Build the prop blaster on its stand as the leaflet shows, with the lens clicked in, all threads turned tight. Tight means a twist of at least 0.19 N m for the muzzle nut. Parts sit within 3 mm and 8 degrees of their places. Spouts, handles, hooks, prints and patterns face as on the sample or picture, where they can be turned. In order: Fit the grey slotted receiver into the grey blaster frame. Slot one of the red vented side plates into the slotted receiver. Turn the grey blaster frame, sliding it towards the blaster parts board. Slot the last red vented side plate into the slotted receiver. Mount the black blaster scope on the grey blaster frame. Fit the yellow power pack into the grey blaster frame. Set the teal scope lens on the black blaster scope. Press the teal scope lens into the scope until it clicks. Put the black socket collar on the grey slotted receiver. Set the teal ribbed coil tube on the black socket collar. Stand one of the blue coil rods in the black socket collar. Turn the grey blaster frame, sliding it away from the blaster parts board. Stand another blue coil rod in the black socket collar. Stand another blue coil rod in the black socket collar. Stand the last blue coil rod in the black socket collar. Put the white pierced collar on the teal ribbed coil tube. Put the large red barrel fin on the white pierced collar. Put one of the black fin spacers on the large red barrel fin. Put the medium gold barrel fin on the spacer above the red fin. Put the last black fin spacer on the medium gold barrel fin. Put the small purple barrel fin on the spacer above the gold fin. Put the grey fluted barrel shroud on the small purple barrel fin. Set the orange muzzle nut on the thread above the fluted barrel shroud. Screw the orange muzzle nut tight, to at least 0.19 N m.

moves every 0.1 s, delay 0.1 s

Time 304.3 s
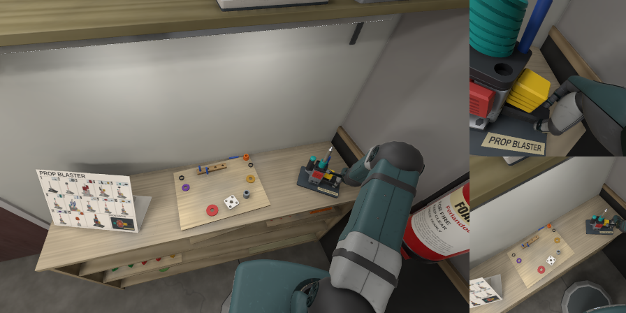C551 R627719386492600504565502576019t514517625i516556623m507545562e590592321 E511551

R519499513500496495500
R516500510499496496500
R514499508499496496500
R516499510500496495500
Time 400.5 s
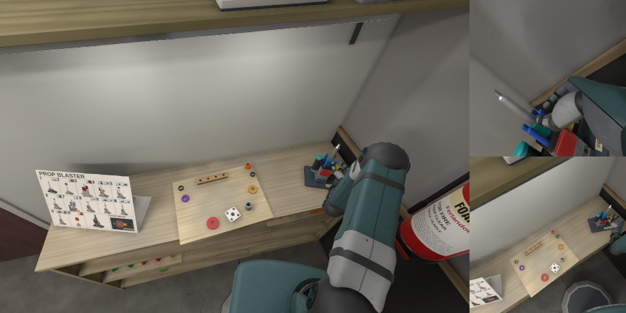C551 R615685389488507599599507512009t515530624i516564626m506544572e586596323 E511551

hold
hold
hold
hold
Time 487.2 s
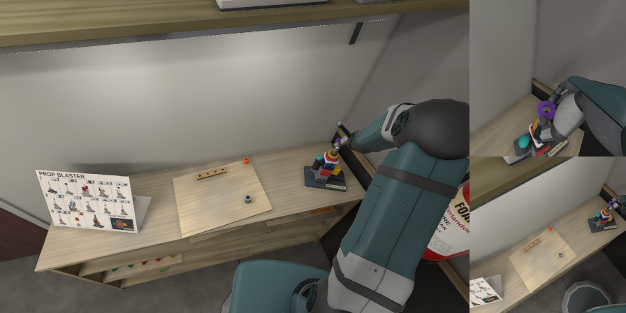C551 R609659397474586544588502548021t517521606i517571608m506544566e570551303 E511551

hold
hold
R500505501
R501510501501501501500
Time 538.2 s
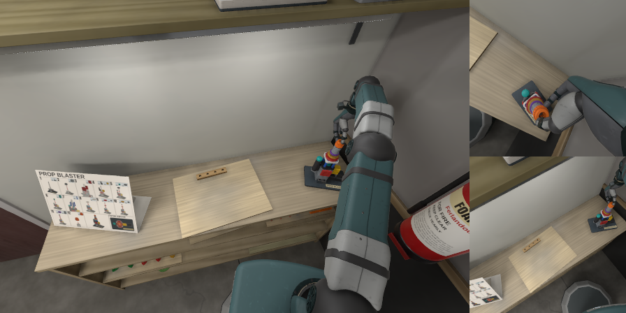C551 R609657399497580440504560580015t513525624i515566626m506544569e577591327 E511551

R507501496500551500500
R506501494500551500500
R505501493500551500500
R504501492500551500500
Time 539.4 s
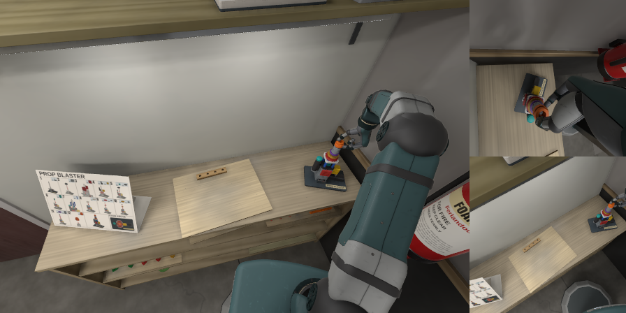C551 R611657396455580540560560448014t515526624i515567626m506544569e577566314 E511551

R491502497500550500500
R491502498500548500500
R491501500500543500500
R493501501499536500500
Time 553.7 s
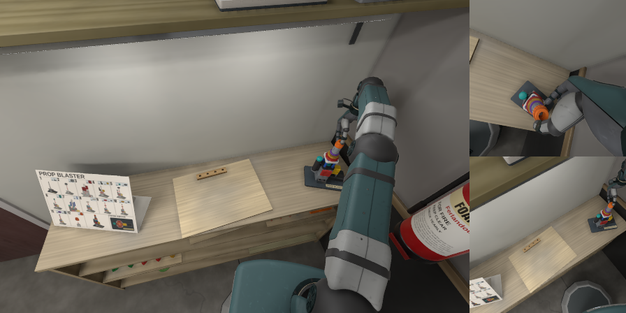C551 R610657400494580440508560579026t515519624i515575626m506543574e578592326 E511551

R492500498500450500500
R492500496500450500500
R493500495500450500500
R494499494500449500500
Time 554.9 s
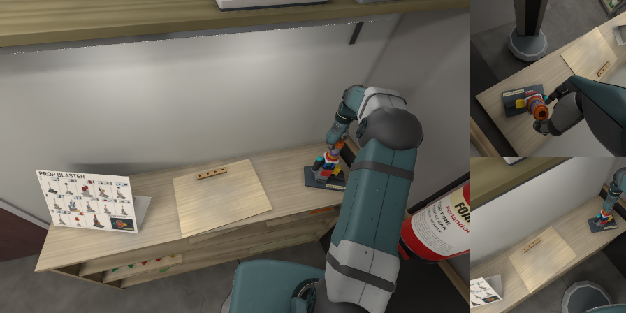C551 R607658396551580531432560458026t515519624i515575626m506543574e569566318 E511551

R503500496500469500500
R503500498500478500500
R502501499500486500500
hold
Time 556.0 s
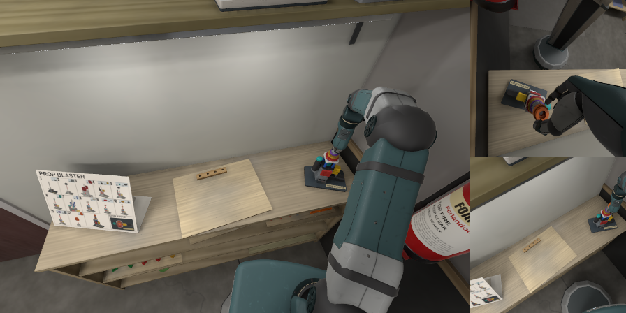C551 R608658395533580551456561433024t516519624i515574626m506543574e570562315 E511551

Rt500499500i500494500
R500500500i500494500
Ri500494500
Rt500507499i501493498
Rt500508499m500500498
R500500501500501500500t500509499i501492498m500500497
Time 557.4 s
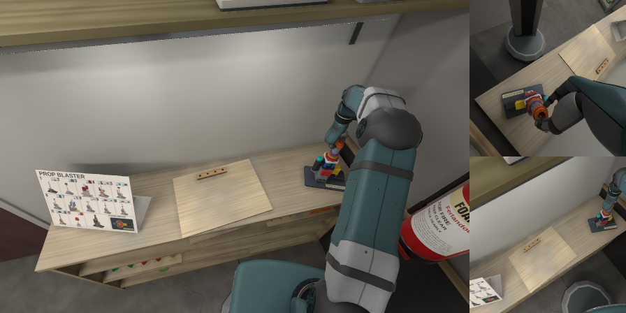C551 R607658396557580519424560475016t515524624i515565626m506543570e569567319 E511551

R501500508500551500500i501492498
R503500508500551500500
R504500507500550500500t502507499
R506500506500550500500
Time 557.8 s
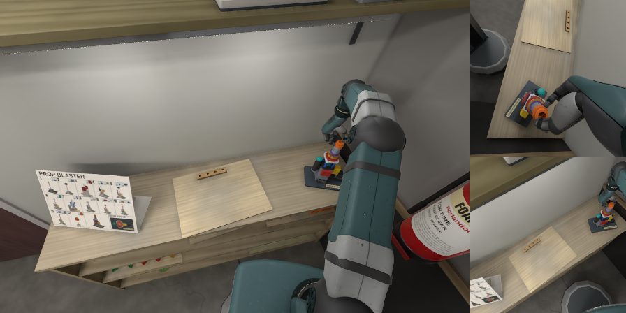C551 R607658398555580475427560532015t515524624i516565626m506543569e571577324 E511551

R507500505500551500500
R507500504500551500500
R508500502500551500500
R508500500501551500500
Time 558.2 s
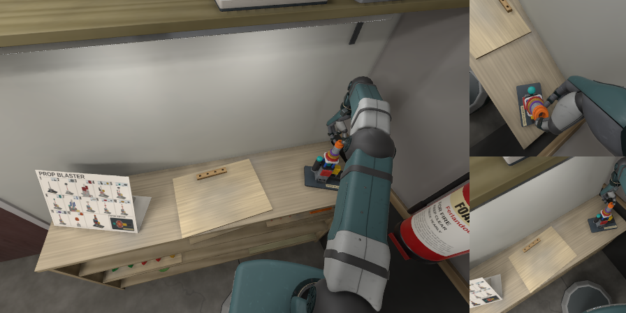C551 R608658399524580444468560573015t514524624i516565626m506543569e575589327 E511551

R509500499501551500500
R508500497500550500500
R507501496500550500500
R507501494500551500500
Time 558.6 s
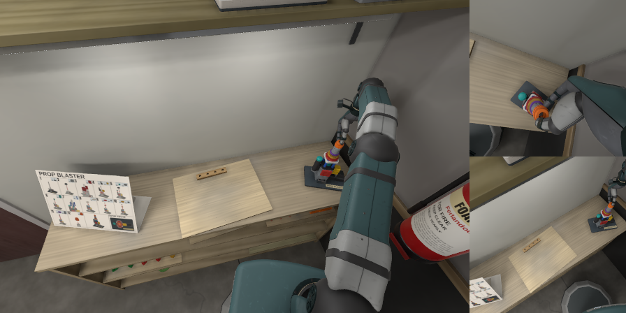C551 R610658399480580443526560575015t514524624i515566626m506543569e579591326 E511551

R505500493500551500500
R504500492500551500500t504506499
R502501491500550500500
R501501491500550500500
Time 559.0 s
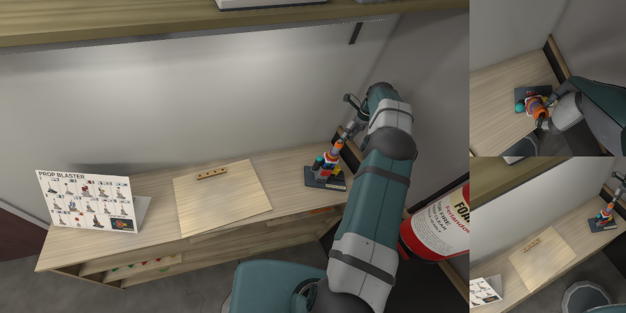C551 R612658398447580472571560537015t514525624i516565626m506543569e580581321 E511551

R499501491500551500500
R497501491500551500500
R495501491500550500500
R494501492500550500500
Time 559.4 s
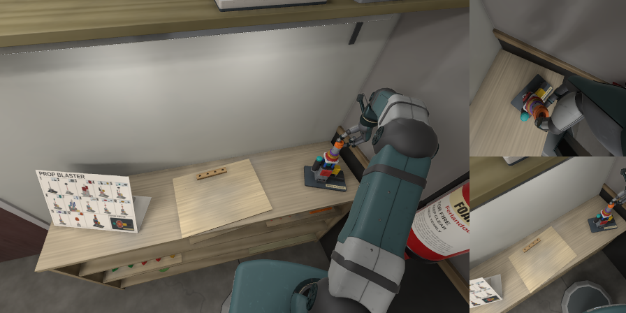C551 R612658396442580516577560480015t515525624i516565626m506543569e579571317 E511551

R493501494500551500500
R492501495500551500500
R491501496499550500500
R490501498499548500500
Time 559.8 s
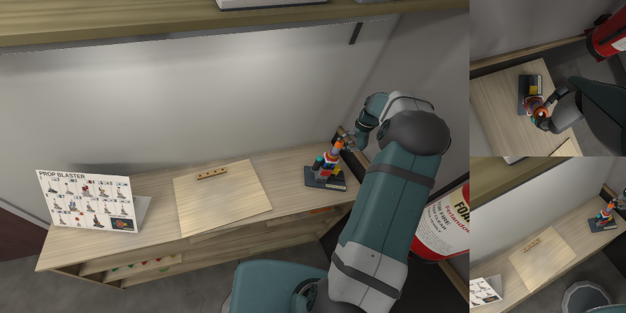C551 R611658395468580551543560433015t516525624i516565626m506543569e575563313 E511551

R491501500500543500500
R493500501500536500500
R495501501500526500500
R497501501500516500500
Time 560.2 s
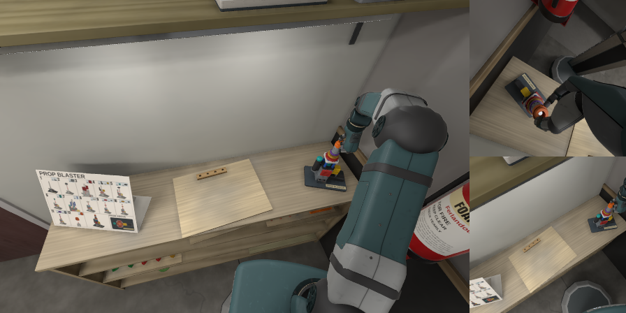C551 R609658394504580560495560421015t517525624i516565626m506543569e572561313 E511551

R498500501500508500500
hold
R500501501
hold
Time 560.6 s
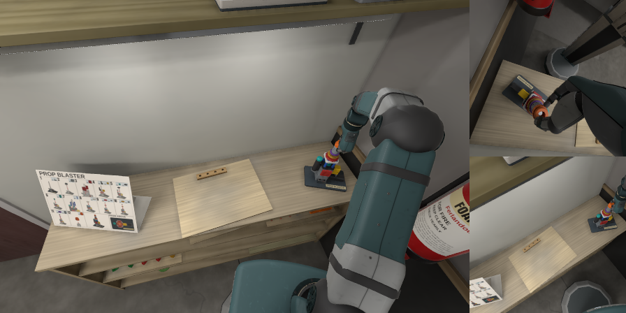C551 R609658394514580559482560422015t517525624i516565626m506543569e571561313 E511551

hold
Rt500503500i500496499
Rt501500500i500499500
Rt500498500i500502500
Rt500496500i500504500
Rt500493500i500509500m500500501
Rt499492500i500509499m500500502
Rt499495500i500505499m500500502
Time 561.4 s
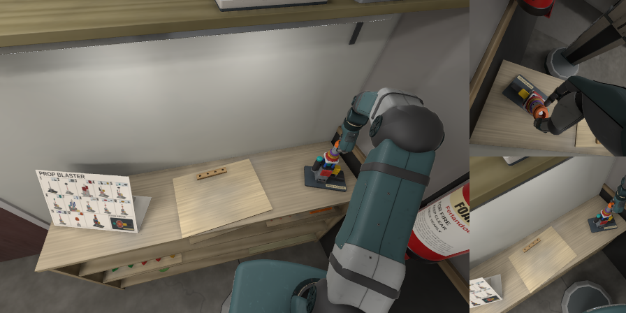C551 R609658395513580559482560422021t516521624i515571626m506543570e571561313 E511551

Rt499501500i500501500m500500503
R500499499500496500500i500499500m500500503
R502499499500490500500
R504500500500482500500
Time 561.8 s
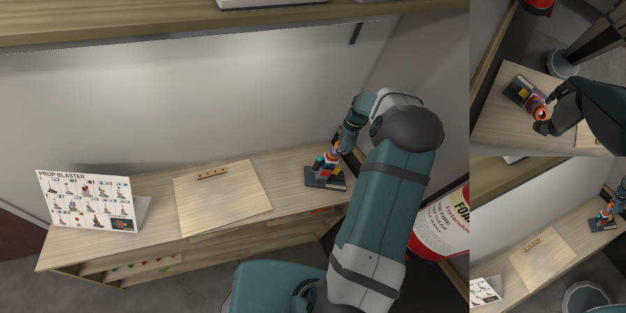C551 R609658394512580559484560422027t515518624i515576625m506543573e571561313 E511551

R505500500500473500500
R506500500500464500500
R508499501500456500500
R508499503500451500500
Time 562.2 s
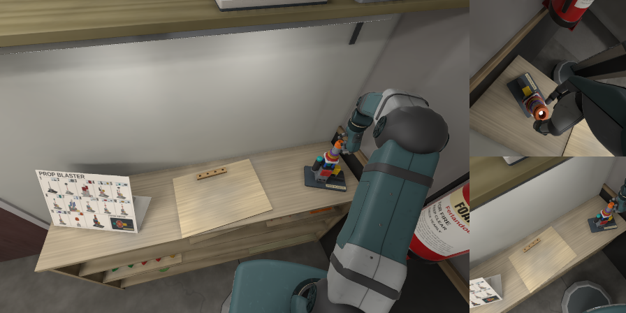C551 R610658394489580559514560422025t515519624i515575625m506543574e573561313 E511551

R507500505500450500500
R506500506500450500500
R505500507500450500500
R504500508500450500500
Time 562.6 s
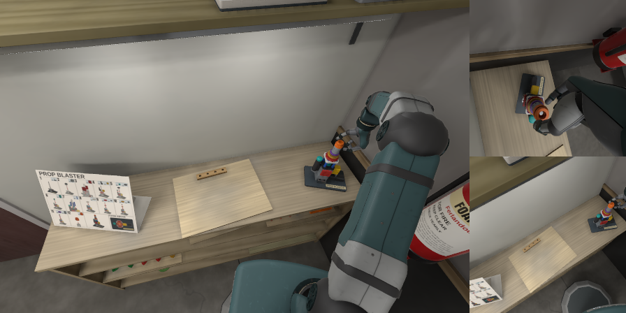C551 R611658395452580537563560451025t515519624i515575625m506543574e577566314 E511551

R502500508500450500500
R500500508501450500500
R499500508501449500500
R497500508500449500500
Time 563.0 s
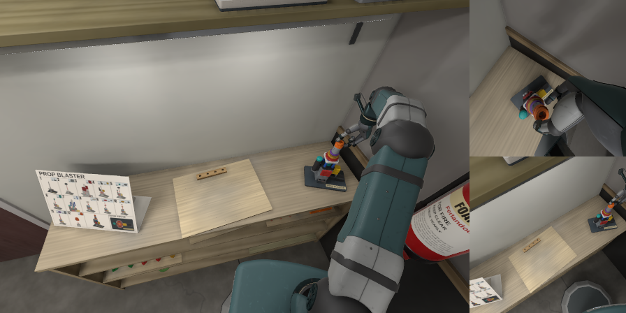C551 R612658397440580495580560506025t515519624i515575625m506543574e580575318 E511551

R496500508500450500500
R494500507500450500500
R493500505500450500500
R493500504500450500500
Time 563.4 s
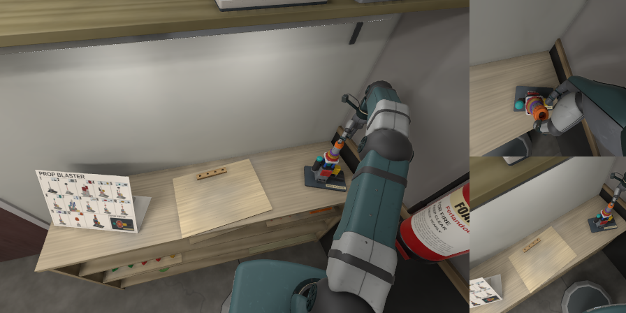C551 R611658399459580456554560558025t515519624i515575625m506543574e580586324 E511551

R492500503500450500500
R491500501500449500500
R491500499500449500500
R492500498500450500500
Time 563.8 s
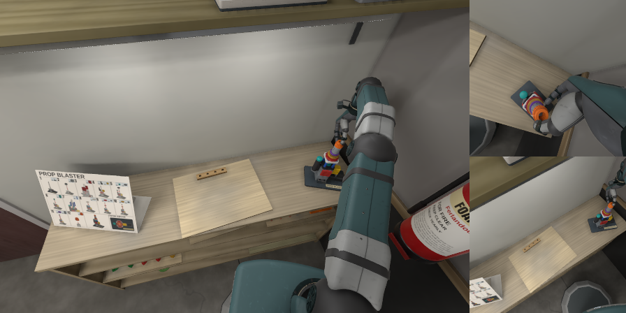C551 R609658400500580440501560580025t515519624i515575625m506543574e577592327 E511551

R493500496500450500500
R493500495500450500500
R494499494500450500500
R495500493500450500500
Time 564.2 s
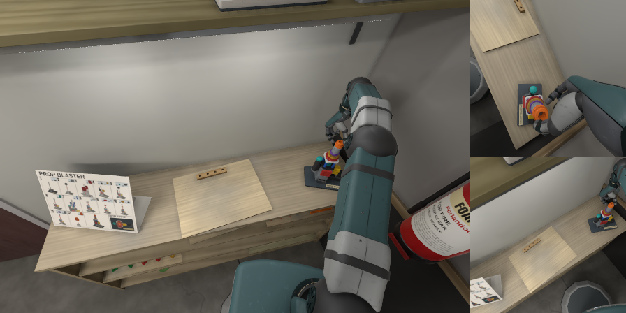C551 R608658399540580456446560559025t515519624i515575625m506543574e573584326 E511551

R497500492500450500500
R498500491499449500500
R499500491499449500500
R501500492500450500500
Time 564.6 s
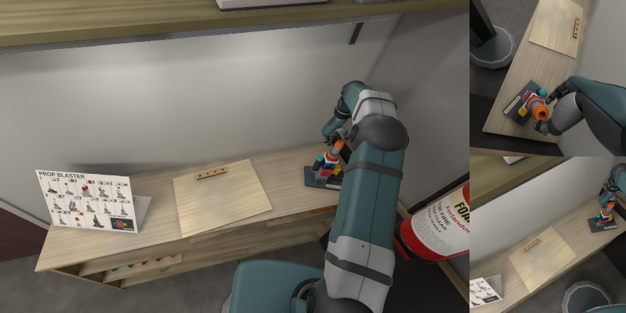C551 R607658397560580495421560507025t515519624i515575625m506543574e570573322 E511551

R503500492500451500500
R504500493500454500500
R504500494500460500500
R504500496499469500500
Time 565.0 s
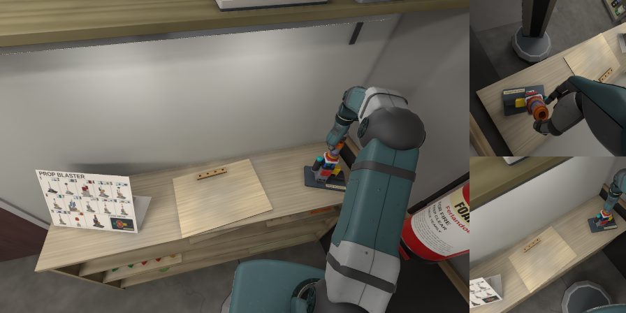C551 R607658396549580536435561454025t515519624i515575625m506543574e569565317 E511551

R503500498499477500500
R502501499500486500500
hold
R500499500500499500500
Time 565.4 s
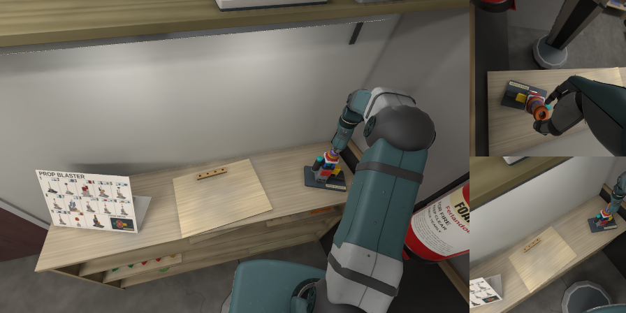C551 R608658395533580550456560434025t515519624i515575625m506543574e570562315 E511551

hold
R500500500
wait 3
Rt500505500i500496500
R499500500
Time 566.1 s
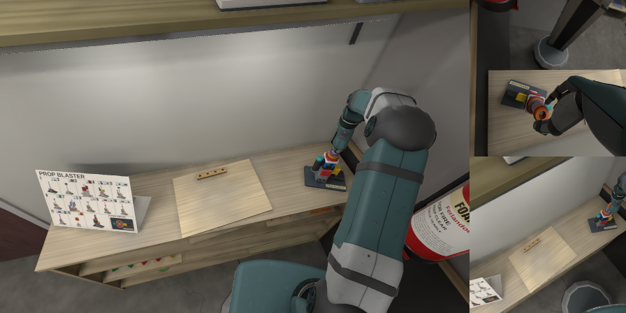C551 R608658395533580551456560433025t515519624i515575625m506543574e570562315 E511551

Ri500496500
Rt500499500i500496500
Ri500496500
Ri500496500
Ri500496500
Ri500499500
R500500500500501500500t500508499i500495499m500500499
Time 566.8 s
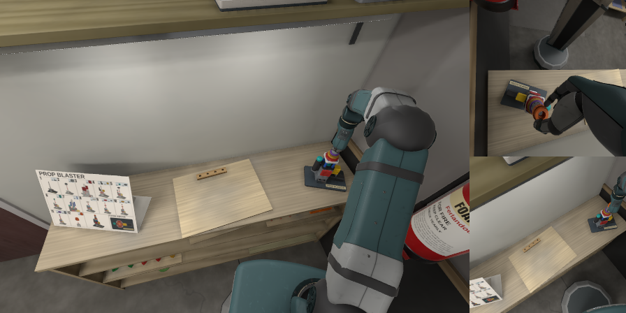C551 R608658395533580550456560433020t515520624i516567625m506543574e570562315 E511551

R500500501500506500500m500500498
R498500502500513500500t500508499i500494499m500500497
R497500503500523500500i501493499
R496501504500532500500m500500498
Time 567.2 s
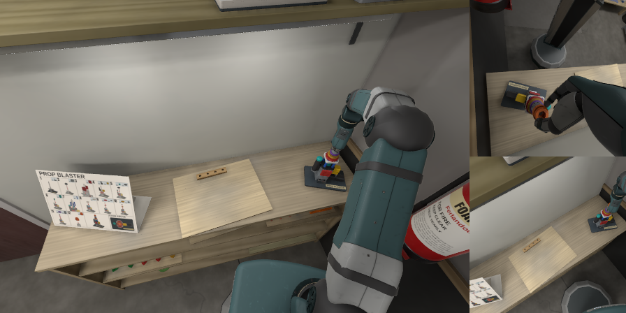C551 R608658395537580547450560438017t515523624i515566625m506543572e569563315 E511551

R496501506500541500500t501507499i501493498
R497501508500547500500
R499501509500550500500t501508499m500500499
R500500508500550500500
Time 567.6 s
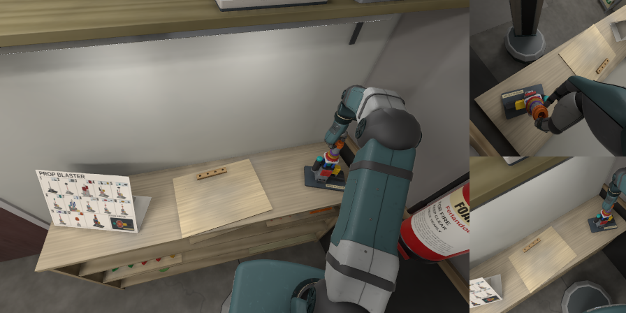C551 R607658396557580519424560474016t515523624i516565625m507543570e569568319 E511551

R501501508500550500500
R503501508500550500500
R504501507500551500500
R505501506500551500500
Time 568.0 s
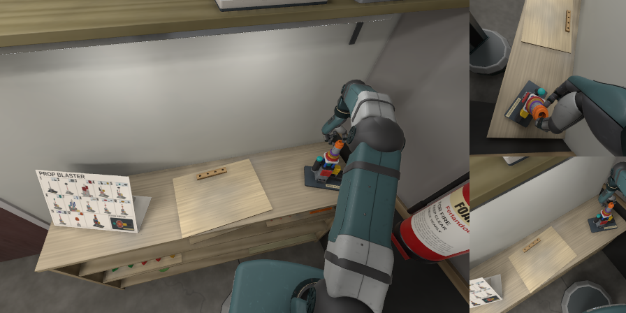C551 R607658398555580476427560532015t514524625i516565625m507543569e571578324 E511551

R507501505500551500500
R508501504500550500500t504507499
R508501503500550500500
R509501501501551500500
